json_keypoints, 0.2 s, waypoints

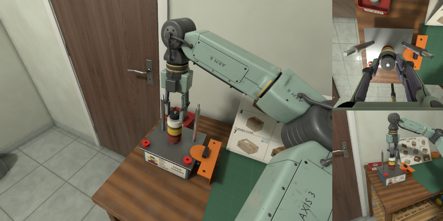R 660 167 225, 0 0 -100, -7 -100 0, 44. Base. Head 22 35. Camera 238 32 544, 76 30 -58, 37 -93 0
{"arm": {"points": [660.7, 166.5, 344.8, 662.7, 198.5, 224.9, 658.2, 134.9, 224.8]}, "base": [0.0, 0.0, 0.000], "head": [0.379, 0.618]}

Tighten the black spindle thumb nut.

{"arm": {"points": [659.6, 166.8, 344.8, 646.2, 195.5, 224.7, 672.8, 137.5, 224.8]}, "base": [-0.1, 0.0, 0.000], "head": [0.377, 0.618]}
